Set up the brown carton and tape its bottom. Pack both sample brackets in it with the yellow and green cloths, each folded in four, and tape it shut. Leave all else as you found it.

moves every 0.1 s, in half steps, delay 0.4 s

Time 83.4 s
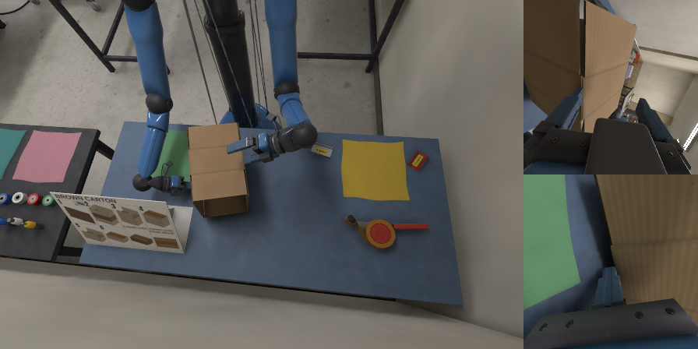C569 R417762333584553506553415503000e386704402 L467689336409540494460408497094e511704409

R500500500499500507500
R500502500498500514500 L503500501
R498506501498500519500 L504500500
R498506501497500521500 L505500502
R498504501498500519500 L505500502499500503500
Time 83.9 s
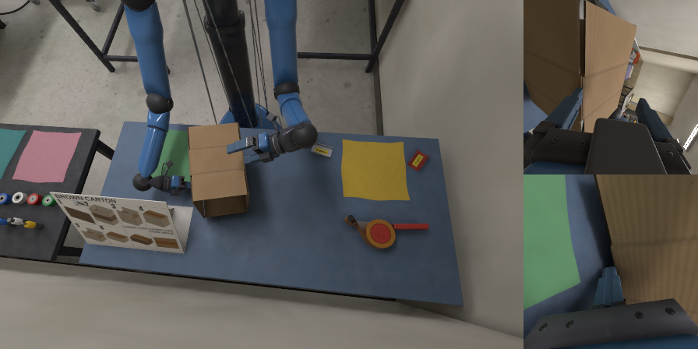C569 R417762333584555506555416503000e386704403 L467689336409540494460408497094e511704409

R498502501498500514500 L508500503
R495500498500502509500 L510500502500498504500
R493498499 L510500502500498504500
L510502502498500505500
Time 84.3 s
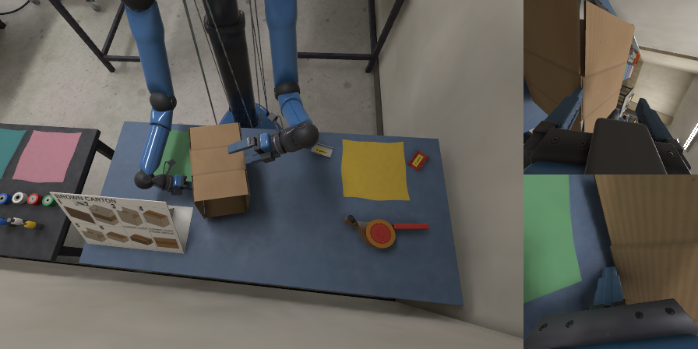C569 R417764333574567505567426505000e389706406 L468689336409540494460408497094e511704409

R496496500498502496500 L509502500499500507500
R494496501 L509502500501498506500
R494498501501500497500 L510500502500498504500
R496498500500500496500 L510500502498500505500
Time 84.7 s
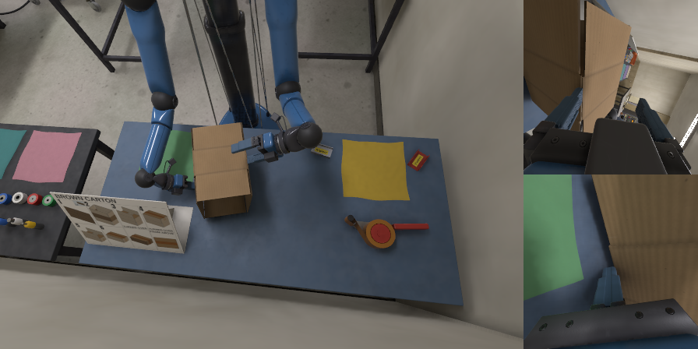C569 R416764333570571505571430504000e390707407 L470689336407537493463407497094e512705410

R495496498500502496500 L510502502499500507500
R496494500502502495500 L510502502499498507500
R496494500501502493500 L510502502498498505500
R494496501499502494500 L510502502500500504500
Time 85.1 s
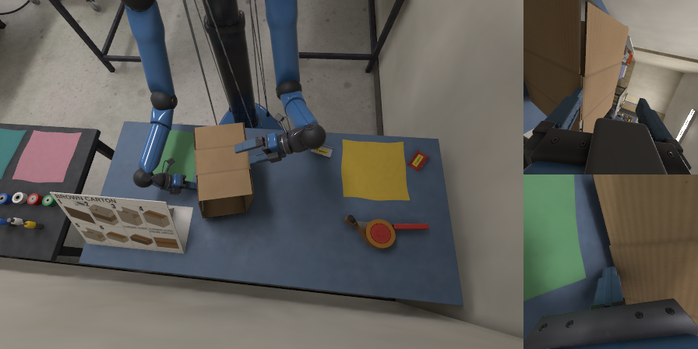C569 R415763333572569504569428504000e389707407 L473690336406533492467406497094e513705412

R493496499500502496500 L510502502501500506500
R496494500502502495510 L508502503499498507500
R497492499501500493507 L505504502498498505500
R497492499501500493500 L505506502500500504500
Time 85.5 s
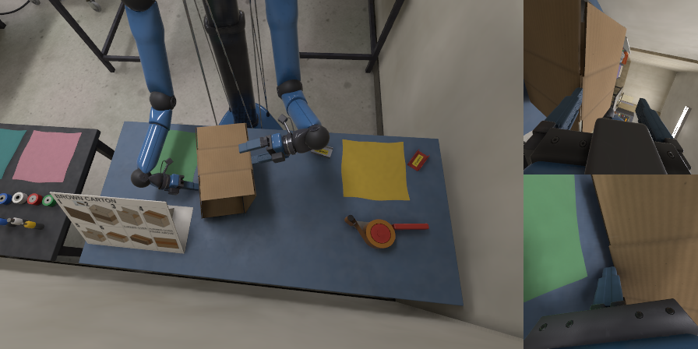C569 R413762332575566503566425503000e388707407 L475690337405528491472404498094e514706413

R496492500501502493500 L506508504500500504500
R496494502501502493500 L506508504498498505500
R498492501501502493500 L505506502499498507500
R497490499499500494506 L504508503
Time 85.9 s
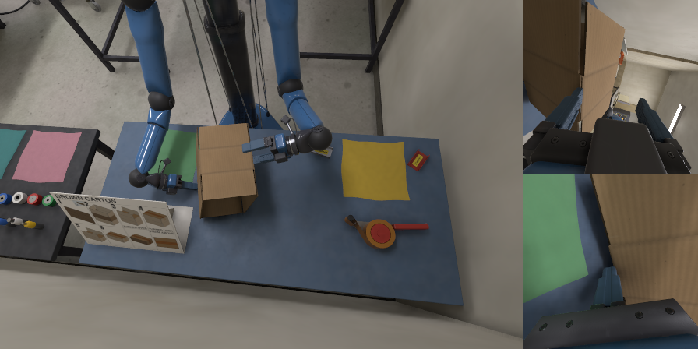C569 R413761332578563502563422502000e387706406 L477691337403524490476403498094e515707415

R497492499499500494500 L502512504500500504500
R500492500501502493500 L499514503
R500490500501502493500 L496514502501500502500
R497490499501500493500 L498508501500498504500
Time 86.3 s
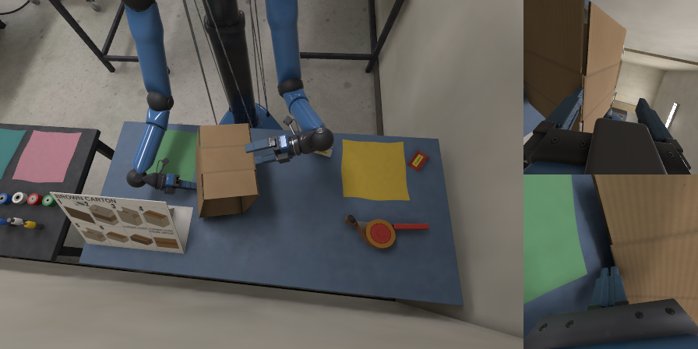C569 R412760332581558502558419501004e386706406 L478692337403519489481402498093e515707416

R498490501501500493500 L500508504
R501490502499500494500 L500508504499500503500
R500490500499500494507 L502508504499500503500
R500490500501502493500 L502510504500500504500
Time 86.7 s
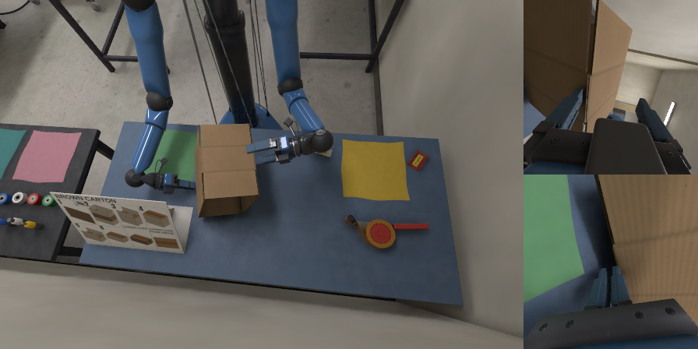C569 R412758332584555501555416500009e385706406 L479695338402518489482402498094e515708418

R500490500501502493500 L499510503
R500490500501500493500 L499510503499498503500
R498490501499500494500 L499510503
R498490501499500494500 L500510504499500503500
